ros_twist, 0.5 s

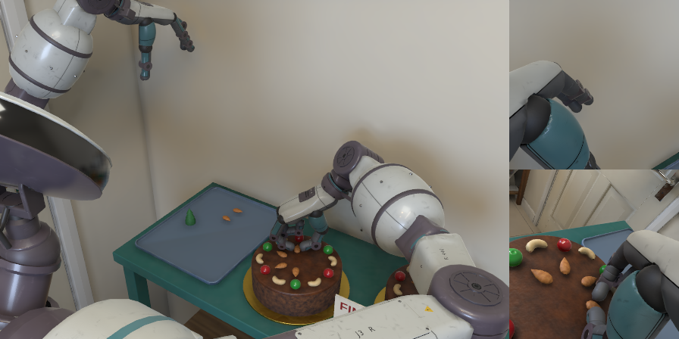R 727 -54 924, -3 4 -100, -48 87 5, 2, tips 24 41 133, 27 72 135, 9 55 81. L 790 345 1289, 22 -1 -98, -97 12 -22, 119, tips 22 14 152, 30 -130 154, 6 -130 154. Camera -131 -520 1726, 71 48 -52, 55 -84 -2

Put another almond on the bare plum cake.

right_twist: {linear: {x: 0.000, y: 0.001, z: 0.010}, angular: {x: 0.00, y: 0.00, z: -0.03}}
right_gripper: {position: 0.007}
right_thumb: {thumb_x: 0.000, thumb_y: -0.005, thumb_z: 0.000}
right_index: {index_x: -0.002, index_y: 0.010, index_z: 0.000}
right_middle: {middle_x: 0.000, middle_y: -0.001, middle_z: 0.022}
left_twist: {linear: {x: 0.000, y: 0.000, z: 0.000}, angular: {x: 0.00, y: 0.00, z: 0.00}}
left_gripper: {position: 0.119}
left_thumb: {thumb_x: 0.000, thumb_y: 0.000, thumb_z: 0.000}
left_index: {index_x: 0.000, index_y: 0.000, index_z: 0.000}
left_middle: {middle_x: 0.000, middle_y: 0.000, middle_z: 0.000}
